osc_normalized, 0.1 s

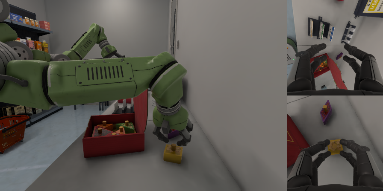R 688 -16 846, 31 48 -82, 83 -56 -1, 24, tips 18 -20 147, 18 20 146, -18 20 146, -18 -20 146. L 525 505 1028, 50 -19 -85, 87 3 50, 46, tips 18 31 146, 18 -31 146, -18 -31 146, -18 31 146. Base. Camera 518 -447 1083, 16 96 -23, 99 -16 1

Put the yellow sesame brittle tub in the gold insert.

[0.017, 0.024, -0.001, 0.000, 0.000, 0.000, 0.62, 0.000, 0.000, 0.000, 0.000, 0.000, 0.000, 0.000, 0.000, 0.000, 0.000, 0.000, 0.000, 0.000, 0.000, 0.000, 0.000, 0.000, 0.000, 0.28, 0.000, 0.000, 0.000, 0.000, 0.000, 0.000, 0.000, 0.000, 0.000, 0.000, 0.000, 0.000, 0.000, 0.000, 0.000]
